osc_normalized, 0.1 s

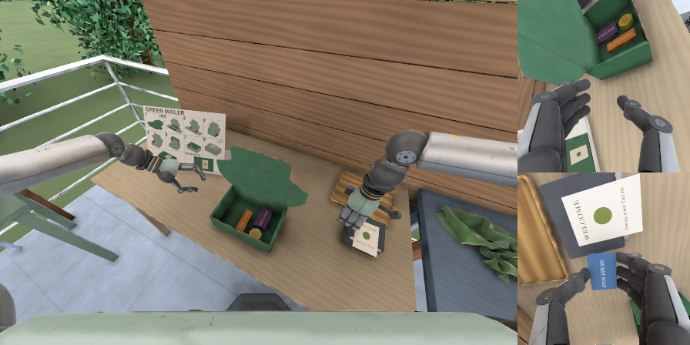R 416 -322 904, 0 -1 -100, -79 61 -1, 35, tips 0 -28 144, 23 25 146, 0 25 146, -23 25 146. L 556 244 916, 0 -77 -64, -64 49 -59, 39, tips 0 29 145, 23 -28 146, 0 -28 146, -23 -28 147. Base. Head 0 49. Camera 133 0 1463, 66 0 -75, 0 -100 0

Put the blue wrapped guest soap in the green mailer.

[-0.088, 0.125, 0.009, 0.002, -0.004, 0.017, 0.68, 0.000, 0.000, 0.000, 0.000, 0.000, 0.000, 0.000, 0.000, 0.000, 0.000, 0.000, 0.000, 0.000, 0.000, 0.000, 0.000, 0.000, 0.000, 0.36, 0.000, 0.000, 0.000, 0.000, 0.000, 0.000, 0.000, 0.000, 0.000, 0.000, 0.000, 0.000, 0.000, 0.000, 0.000, 0.000, 0.000]
